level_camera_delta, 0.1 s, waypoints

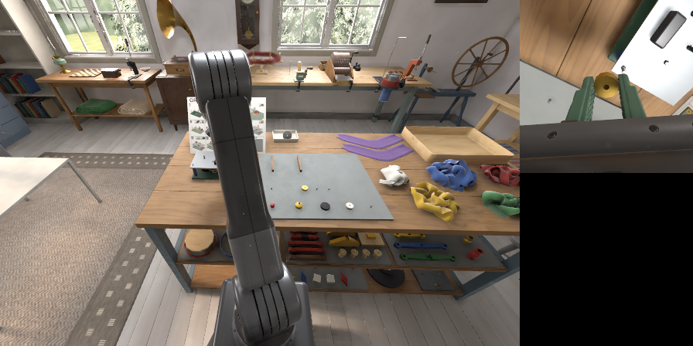R -110 530 707, 0 100 0, -57 1 82, 27. Base. Head 3 41. Camera 679, 0 66 75, 100 0 0

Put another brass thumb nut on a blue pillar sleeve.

R446499508500459500473 B500499500 E499500
